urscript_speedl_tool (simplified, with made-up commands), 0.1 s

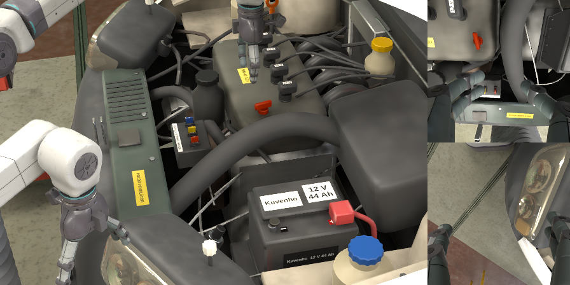R -251 925 859, 0 100 0, 57 0 82, 126, tips 0 -75 146, 12 74 147, -12 74 147. L 50 911 1457, -2 100 4, 15 4 -99, 50, tips 0 40 146, 12 -27 147, -12 -27 147. Camera 1851, -3 61 79, 100 4 0

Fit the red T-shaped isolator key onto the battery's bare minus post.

right: speedl(in_tool([0.000, 0.000, 0.000, 0.00, 0.00, 0.00]), a=5)
right: rq_move(0)
right: set_thumb([0.000, 0.000, 0.000])
right: set_index([0.000, 0.000, 0.000])
right: set_middle([0.000, 0.000, 0.000])
left: speedl(in_tool([0.101, -0.085, 0.128, 0.06, -0.07, -0.56]), a=5)
left: rq_move(180)
left: set_thumb([0.000, -0.037, 0.000])
left: set_index([0.000, 0.000, 0.000])
left: set_middle([0.000, 0.000, 0.000])
